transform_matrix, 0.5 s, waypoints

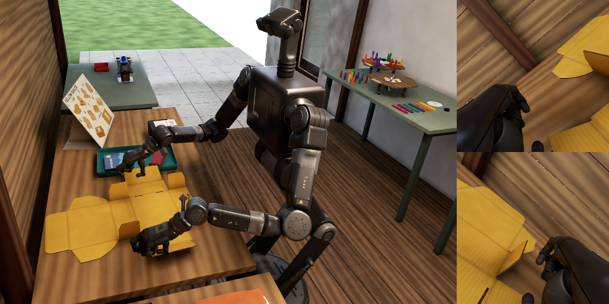R 548 -198 875, 26 3 -97, 96 8 26, 30, tips 16 16 107, 16 78 108, 6 44 75, -10 40 66, -21 39 59. L 551 250 865, 26 -3 -96, -96 9 -26, 29, tips 16 -16 107, 16 -78 108, 6 -43 74, -10 -40 66, -21 -39 60. Base. Camera 656 1136 1728, -33 -81 -48, -94 35 5
right matrix: -0.080 0.962 0.261 0.548 0.997 0.075 0.029 -0.198 0.008 0.262 -0.965 0.875; gripper: 0.030; thumb: 0.016 0.016 0.107; index: 0.016 0.078 0.108; middle: 0.006 0.044 0.075; ring: -0.010 0.040 0.066; little: -0.021 0.039 0.059
left matrix: -0.098 -0.960 0.262 0.551 -0.995 0.094 -0.030 0.250 0.004 -0.264 -0.965 0.865; gripper: 0.029; thumb: 0.016 -0.016 0.107; index: 0.016 -0.078 0.108; middle: 0.006 -0.043 0.074; ring: -0.010 -0.040 0.066; little: -0.021 -0.039 0.060
base: 0.000 0.000 0.000

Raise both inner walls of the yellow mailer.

right matrix: -0.080 0.962 0.261 0.563 0.997 0.075 0.029 -0.295 0.008 0.262 -0.965 0.865; gripper: 0.029; thumb: 0.017 0.016 0.107; index: 0.016 0.077 0.107; ring: -0.010 0.040 0.067
left matrix: -0.089 -0.961 0.263 0.542 -0.996 0.085 -0.027 0.262 0.003 -0.265 -0.964 0.849; thumb: 0.016 -0.015 0.106; index: 0.016 -0.078 0.107; middle: 0.006 -0.043 0.075
